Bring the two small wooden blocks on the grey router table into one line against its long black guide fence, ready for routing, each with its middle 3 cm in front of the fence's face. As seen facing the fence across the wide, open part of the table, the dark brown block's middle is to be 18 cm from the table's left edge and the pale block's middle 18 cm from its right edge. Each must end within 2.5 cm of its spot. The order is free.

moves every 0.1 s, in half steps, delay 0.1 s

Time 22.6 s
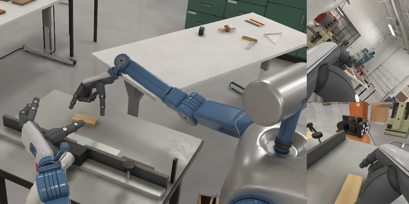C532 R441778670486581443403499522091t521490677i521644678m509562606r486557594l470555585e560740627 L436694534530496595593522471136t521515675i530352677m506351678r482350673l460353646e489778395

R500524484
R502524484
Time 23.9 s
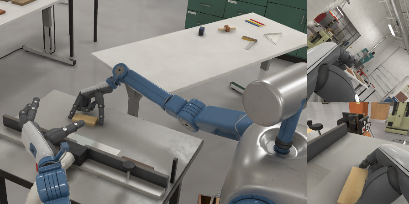C532 R441788666487581443403500523092t523489676i522642678m509562606r486557594l470555585e561745624 L436694534530496595593522471136t521515675i530352677m506351678r482350673l460353646e489778395

R502486496
R502492498t499501500
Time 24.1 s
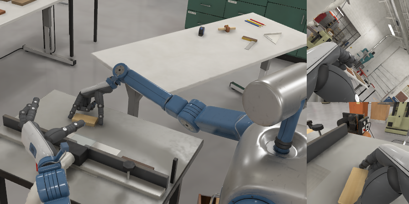C532 R441787666486581443403500523090t521491677i521642678m509562606r486557594l470555585e562746624 L436695534530496595593522471136t521515675i530352677m506351678r482350673l460353646e489778395

Rt501499500
hold
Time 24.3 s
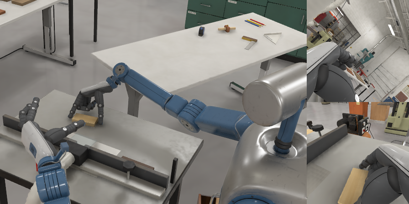C532 R441787666486581443403499523089t520492677i521642678m509562606r486557594l470555585e562746624 L436694534530496595593522471136t521515675i530352677m506351678r482350673l460353646e489778395

hold
Rt501503500i500497500
Ri500496500
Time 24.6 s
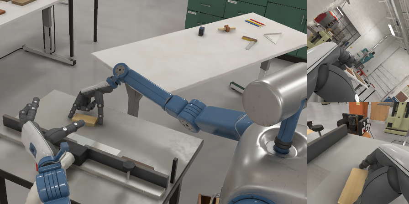C532 R441787666486581443403499523090t521491677i521642678m509562606r486557594l470555585e562746624 L436694534530496595593522471136t521515675i530352677m506351678r482350673l460353646e489778395

Rt500503499i500497499
Rt500503499i500497499
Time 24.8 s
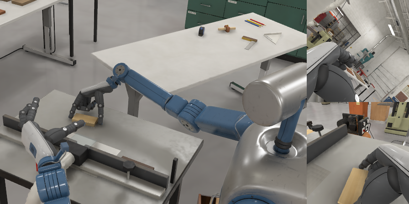C532 R441787666486581443403499523085t522494677i522638679m509562606r486557594l470555585e562746624 L436694534530496595593522471136t521515675i530352677m506351678r482350673l460353646e489778395

Rt500504500i500496500
Rt500506500i500494500
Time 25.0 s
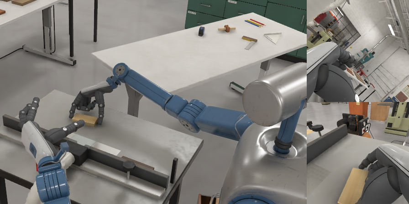C532 R441787666486581443403499523082t521496676i522636678m509562606r486557594l470555585e562746624 L436694534530496595593522471136t521515675i530352677m506351678r482350673l460353646e489778395

Rt500506500i500494500
Rt500505500i500495500
